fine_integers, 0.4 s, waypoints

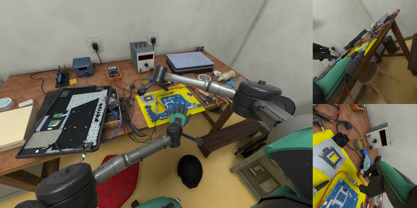R 643 -323 822, -1 -54 -84, 100 -1 0, 11, tips 15 28 124, 15 65 125, 6 44 74, -10 40 66, -22 39 59. L 437 -323 718, 26 -24 -93, -70 61 -36, 30, tips 56 -104 75, 27 -144 96, 5 -154 101, -18 -145 97, -40 -123 85. Camera 137 -33 1288, 62 -29 -72, -38 -92 5
64305,-32346,82213,19008,18925,-5662,1111,1485,2840,12410,1532,6527,12496,615,4374,7400,-997,4008,6586,-2152,3904,5948,43653,-32317,71844,-12223,26926,-5027,2999,5551,-10366,7460,2669,-14358,9565,466,-15373,10140,-1751,-14523,9715,-3993,-12276,8533

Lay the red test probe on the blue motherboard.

64040,-32794,78883,18902,19136,-5581,1134,1493,2821,12413,1498,6598,12476,608,4372,7389,-1003,4004,6582,-2126,3899,5947,43573,-32286,71602,-12235,26941,-4993,2931,5551,-10372,7452,2690,-14229,9795,482,-15357,10177,-1754,-14508,9732,-4000,-12263,8549
